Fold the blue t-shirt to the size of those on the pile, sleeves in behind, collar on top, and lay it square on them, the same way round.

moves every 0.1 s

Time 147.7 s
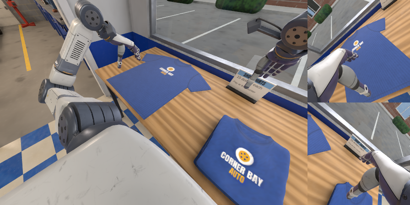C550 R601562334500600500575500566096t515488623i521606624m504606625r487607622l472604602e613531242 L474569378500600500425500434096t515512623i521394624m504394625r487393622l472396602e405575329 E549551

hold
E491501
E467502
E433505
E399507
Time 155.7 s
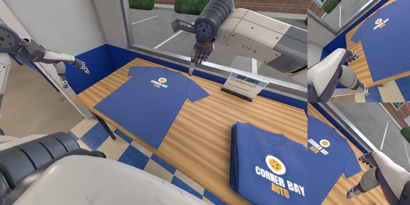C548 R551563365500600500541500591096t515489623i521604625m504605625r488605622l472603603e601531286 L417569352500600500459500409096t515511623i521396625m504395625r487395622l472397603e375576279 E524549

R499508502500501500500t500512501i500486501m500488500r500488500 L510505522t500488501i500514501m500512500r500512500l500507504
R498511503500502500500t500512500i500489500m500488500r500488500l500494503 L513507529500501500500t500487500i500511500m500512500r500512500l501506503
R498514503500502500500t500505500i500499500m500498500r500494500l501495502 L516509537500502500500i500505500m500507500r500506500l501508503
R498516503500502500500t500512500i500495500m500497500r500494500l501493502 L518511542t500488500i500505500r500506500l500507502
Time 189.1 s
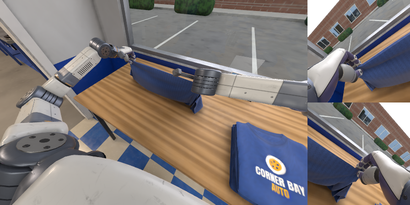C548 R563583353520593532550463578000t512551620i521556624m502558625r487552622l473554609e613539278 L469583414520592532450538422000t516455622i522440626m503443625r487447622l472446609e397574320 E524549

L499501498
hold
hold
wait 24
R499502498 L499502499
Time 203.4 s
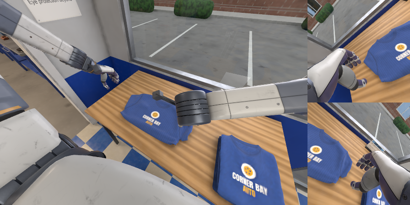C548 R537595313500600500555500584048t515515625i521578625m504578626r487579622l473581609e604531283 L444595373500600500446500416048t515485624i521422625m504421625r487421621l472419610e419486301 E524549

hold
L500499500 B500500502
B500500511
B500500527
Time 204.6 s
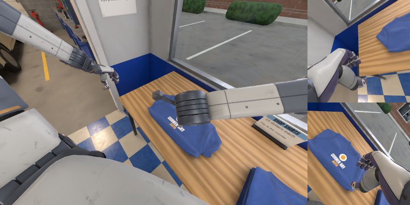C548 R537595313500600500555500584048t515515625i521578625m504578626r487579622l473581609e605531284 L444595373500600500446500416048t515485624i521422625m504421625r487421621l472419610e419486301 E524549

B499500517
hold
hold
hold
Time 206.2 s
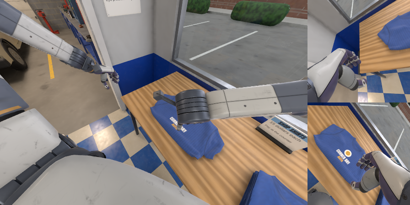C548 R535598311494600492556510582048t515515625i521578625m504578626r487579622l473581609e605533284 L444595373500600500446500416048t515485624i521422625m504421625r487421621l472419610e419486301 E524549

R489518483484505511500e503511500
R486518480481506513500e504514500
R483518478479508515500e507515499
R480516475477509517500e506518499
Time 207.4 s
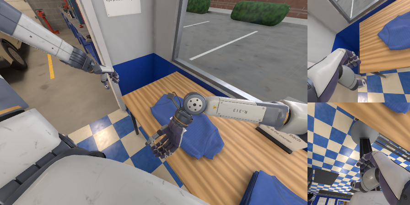C548 R501599288413517454525596489048t515515625i521578625m504578626r487579622l473581609e612555281 L444595373500600500446500416048t515485624i521422625m504421625r487421621l472419610e419486301 E524549

R467465522465531529500e507530491
R473462534465533528500e507529490
R480462545465535527500e505528490
R490464556464537526500e506527488
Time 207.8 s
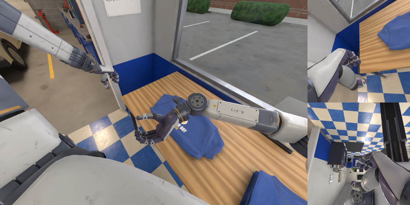C548 R491583303404472497478582447048t515515625i521578625m504578626r487579622l473581609e614565278 L444595373500600500446500416048t515485624i521422625m504421625r487421621l472419610e419486301 E524549

R500471563463537524500e505527488
R510480568462537522500e505527487
R519492571460537520500e504526487
R528504571459537517500e503524487
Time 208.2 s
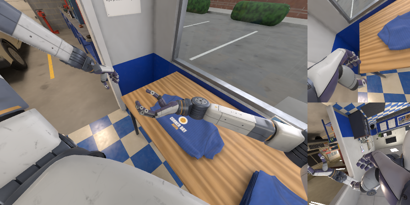C548 R496576331427462557431539438048t515515625i521578625m504578626r487579622l473581609e616574274 L444595373500600500446500416048t515485624i521422625m504421625r487421621l472419610e419486301 E524549

R536519568458535514500e504523486
R545531565458534511500e504521486
R554542561456534509500e505518485
R563550555456534507500e506514485
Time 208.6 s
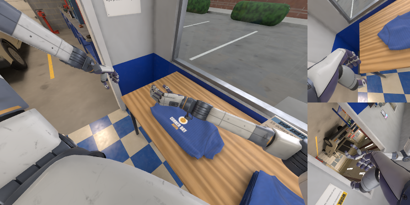C548 R511587353460491591408503460048t515515625i521578625m504578626r487579622l473581609e617581269 L444595373500600500446500416048t515485624i521422625m504421625r487421621l472419610e419485301 E524549

R573556547455534506500e508509485
R581556539456533505500e509506485
R588554529457532506500e510503485
R591548518458531506500e511499486
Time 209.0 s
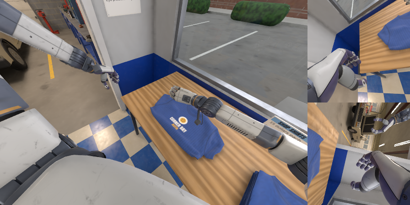C548 R546612369502549587402484511048t515515625i521578625m504578626r487579622l473581609e620583264 L444595373500600500446500416048t515485624i521422625m504421625r487421621l472419610e419486301 E524549

R594542508459530507500e512496486
R591532499462529509500e512494487
R584523491466526510500e512492488
R574515485469524511500e511491489
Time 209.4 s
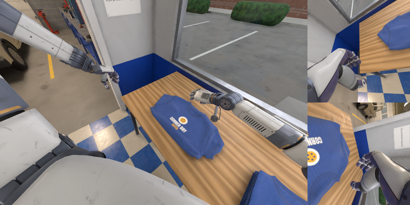C548 R580625367519585550415489552048t515515625i521578625m504578626r487579622l473581609e625581259 L444595373500600500446500416048t515485624i521422625m504421625r487421621l472419610e419486301 E524549

R565508481472521511500e510491490
R554502480476518512500
R545498480479515512500
R536495481482513511500
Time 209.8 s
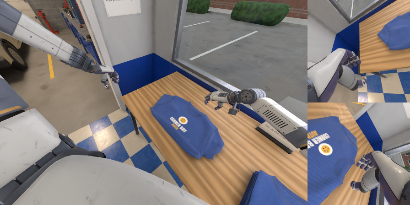C548 R599627358512598518431496572048t515515625i521578625m504578626r487579622l473581609e628578255 L444595373500600500446500416048t515485624i521422625m504421625r487421621l472419610e419486301 E524549

R529494482485510510500
R523494485488508509500
R517494488491506507500
R511496491494505505500
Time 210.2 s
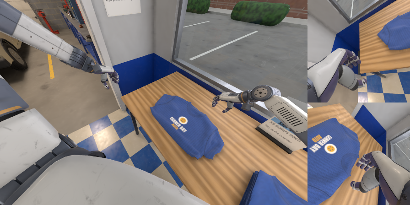C548 R607625352503600503438499578048t515515625i521578625m504578626r487579622l473581609e630576253 L444595373500600500446500416048t515485624i521422625m504421625r487421621l472419610e419486301 E524549

R506497495497503503500
R503499497
hold
hold
R500500501
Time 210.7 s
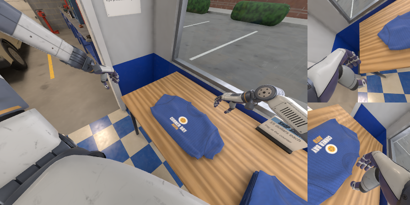C548 R608624351500600500440500580048t515515625i521578625m504578626r487579622l473581609e631576252 L444595373500600500446500416048t515485624i521422625m504421625r487421621l472419610e419486301 E524549

hold
E493501
E471505
E438511
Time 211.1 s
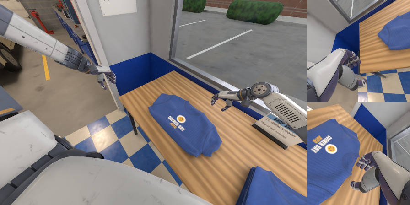C549 R602624356500600500436500577048t515515625i521578625m504578626r487579622l473581609e630576259 L436595370500600500451500413048t515485624i521422625m504421625r487421621l472419610e415485297 E521549

E408516
E393519
E398518
E425513
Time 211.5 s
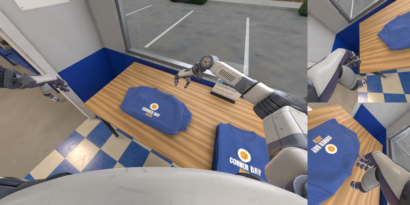C553 R545623386500600501410500544048t515515625i521578625m504578626r487579622l473581609e609574308 L388593332500600500489500401048t515485624i521422625m504421625r487421621l472419610e398484257 E497553

hold
hold
hold
hold
hold
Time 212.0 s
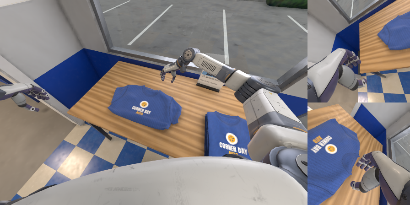C554 R529623390500600501406500535048t515515625i521578625m504578626r487579622l473581609e601574319 L379593320500600500500500400048t515485624i521422625m504421625r487421621l472419610e396484246 E492554

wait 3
L498500500
L495500500502500500500
L492501499503499501500
L489501498504499501500
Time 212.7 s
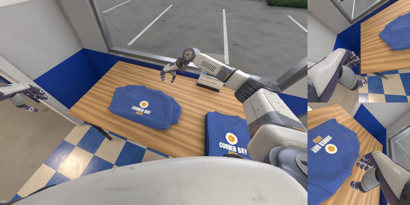C554 R529623390500600500406500535048t515515625i521578625m504578626r487579622l473581609e601574319 L376593320499600502500502400048t515485624i521422625m504421625r487421621l472419610e394485244 E491554

L486502497504498502500
L483503497505498502500e484513482
L482505497506498502500e481516479
L481507497506498502500e478520477
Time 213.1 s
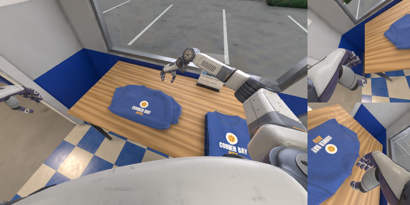C554 R529623390500600500406500535048t515515625i521578625m504578626r487579622l473581609e601574319 L371594319497600508502508400048t515485624i521422625m504421625r487421621l472419610e389490238 E491554

L480510497506498502500e475525474
L480514496506498502500e474531473
L482519496506498502500e474536473
L486523497505498502500
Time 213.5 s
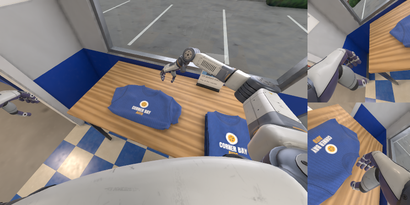C554 R529622390500600501406500535048t515515625i521578625m504578626r487579622l473581609e601574319 L363600318494598516505517402048t515485624i521422625m504421625r487421621l472419610e379500228 E491554

L491527500504499502500
L496532502503500501500e475550480
L503536506502502501500e476556485
L511540509501504500500e478562489
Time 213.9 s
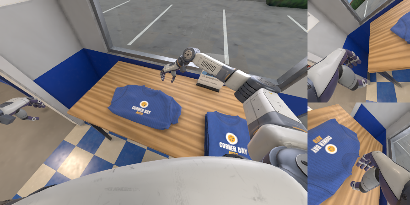C554 R529622390500600501406500535048t515515625i521578625m504578626r487579622l473581609e601574319 L362612320493598520504520402048t515485624i521422625m504421625r487421621l472419610e370518221 E491554

L520541514500507500500e481566495
L530541520500509499500e485567503
L540540525499512499500e489566512
L550537529499514499500e493566519
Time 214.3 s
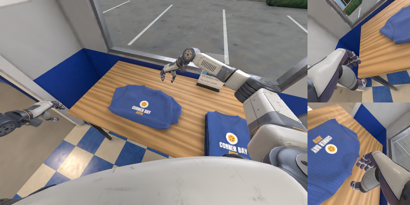C554 R529622390500600501406500535048t515515625i521578625m504578626r487579622l473581609e601574319 L372626326496598520494520402048t515485624i521422625m504421625r487421621l472419610e364543222 E491554

L559532533500518500500e498565526
L569528536500521500500e503563535
L577521538501524500500e507556542
L583514538502526501500e512552547
